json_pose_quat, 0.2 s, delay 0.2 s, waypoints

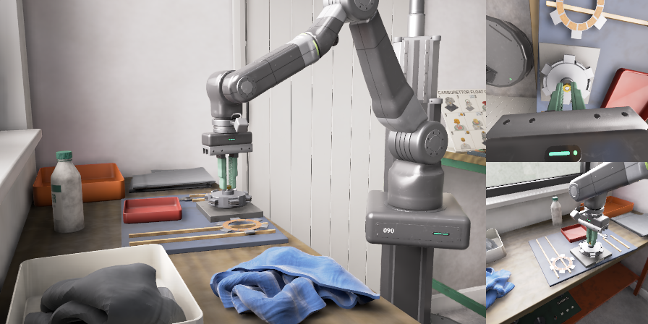R 394 -445 80, 0 0 -100, 69 -73 0, 13. Camera 1455 -118 312, -95 -26 -16, -26 97 -1
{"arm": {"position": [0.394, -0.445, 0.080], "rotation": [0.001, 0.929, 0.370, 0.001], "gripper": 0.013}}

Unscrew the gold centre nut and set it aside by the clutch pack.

{"arm": {"position": [0.395, -0.445, 0.081], "rotation": [0.000, 0.817, 0.577, 0.001], "gripper": 0.000}}
